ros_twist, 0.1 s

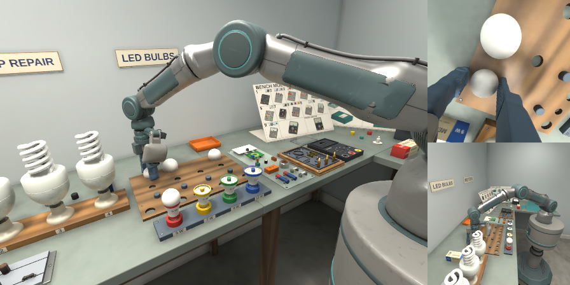R 635 397 14, -4 -1 -100, -98 -18 5, 56. Base. Camera -42 502 385, 82 -43 -37, -48 -87 -6

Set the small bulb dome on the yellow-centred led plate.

twist: {linear: {x: 0.004, y: 0.004, z: -0.009}, angular: {x: 0.00, y: 0.00, z: 0.00}}
gripper: {position: 0.044}
cmd_vel: {linear: {x: 0.000, y: 0.000}, angular: {z: 0.00}}
